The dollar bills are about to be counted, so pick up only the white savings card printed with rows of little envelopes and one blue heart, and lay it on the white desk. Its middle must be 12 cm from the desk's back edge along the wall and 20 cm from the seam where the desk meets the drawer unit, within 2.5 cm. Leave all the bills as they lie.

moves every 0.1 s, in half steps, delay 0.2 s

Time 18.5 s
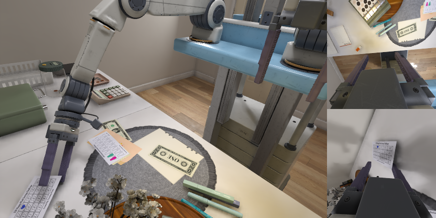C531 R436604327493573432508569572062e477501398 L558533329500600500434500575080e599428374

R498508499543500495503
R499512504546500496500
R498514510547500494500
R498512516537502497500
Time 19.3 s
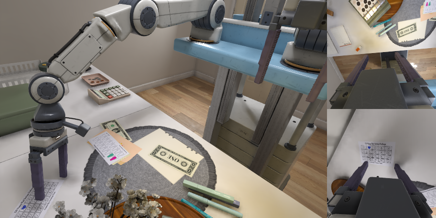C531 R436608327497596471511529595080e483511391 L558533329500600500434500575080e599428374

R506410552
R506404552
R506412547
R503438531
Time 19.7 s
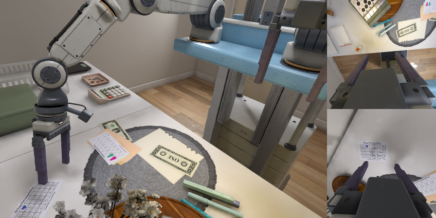C531 R436598334496596472511528595080e483496393 L558533329500600500434500575080e598428374

hold
hold
R502498501
hold
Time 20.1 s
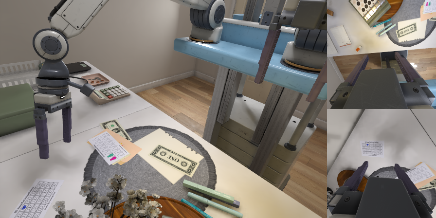C531 R437587340496596472511528595080e484483397 L558533329500600500434500575080e598428374

hold
R500500500
hold
hold
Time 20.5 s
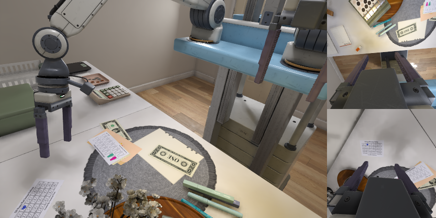C531 R437586340496596472511528595080e484482397 L558533329500600500434500575080e598428374

hold
hold
hold
hold
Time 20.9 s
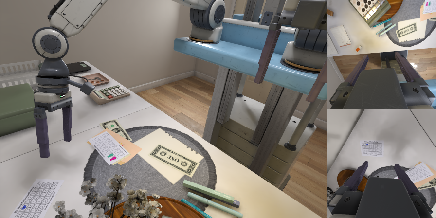C531 R437586340496596472511528595080e484482397 L558533329500600500434500575080e599428374

done
